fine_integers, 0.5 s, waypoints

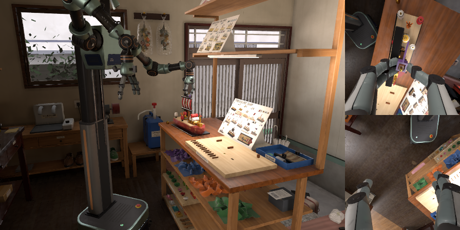R 411 -360 423, 0 0 -100, 0 100 0, 126, tips 0 -75 146, 12 74 147, -12 74 147. L 440 508 294, -3 0 -100, 53 85 -2, 15, tips 0 15 145, 12 -16 146, -12 -17 146. Base. Camera 1013 -1340 593, -35 91 -24, 93 36 -1
41051,-36032,42309,9,-31396,-7,12610,0,-7491,14557,1151,7365,14673,-1152,7365,14673,43984,50774,29371,-8529,-29960,186,1484,0,1517,14513,1152,-1621,14632,-1151,-1734,14577,0,0,0

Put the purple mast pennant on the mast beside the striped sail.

41056,-36009,42319,13,-31385,14,12610,0,-7487,14560,1152,7362,14675,-1151,7362,14675,44188,50811,29273,-8525,-29960,196,1108,0,1616,14512,1151,-1518,14628,-1152,-1721,14673,-14,-37,-4
